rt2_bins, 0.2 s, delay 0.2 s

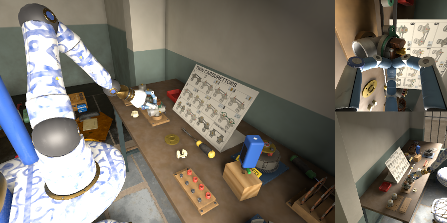R 484 263 948, 83 -1 -56, 47 -51 72, 0, tips 0 -8 132, 8 6 132, -4 3 131. Base. Camera 120 -476 1410, 44 73 -52, 87 -50 2

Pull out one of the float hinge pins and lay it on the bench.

0 128 125 128 128 126 128 222 128 128 128 128 128 128 128 128 128 128 128 128
